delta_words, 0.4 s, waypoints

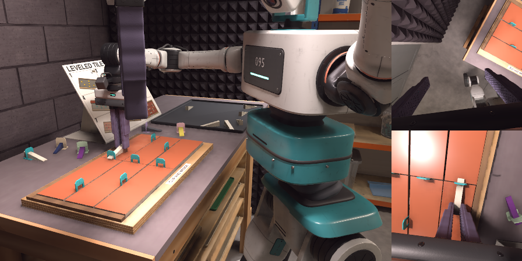R -221 320 871, 0 100 0, -93 0 36, 14. L -85 84 410, 0 100 0, -24 0 97, 128. Base. Camera 1277, 0 31 95, 100 1 0

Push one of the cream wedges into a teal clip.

R left 4 down 2 near 9 tipaway 0 close 14 B500500500
